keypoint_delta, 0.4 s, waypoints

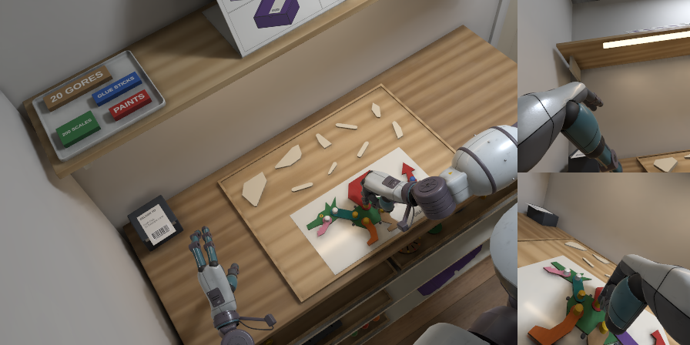R 105 1355 772, -27 95 17, -62 -30 72, 0, tips 30 54 100, 26 60 154, 8 54 93. L -298 1230 584, -9 40 91, 42 85 -33, 119, tips 22 14 152, 30 -130 154, 6 -130 154. Base. Camera 1402, -13 83 55, 99 16 0

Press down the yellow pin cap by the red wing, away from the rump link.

R501510500502500501502501501t500501500i500501500m500500500 L500501500500500499500500500i500500500m500500500 B500500500
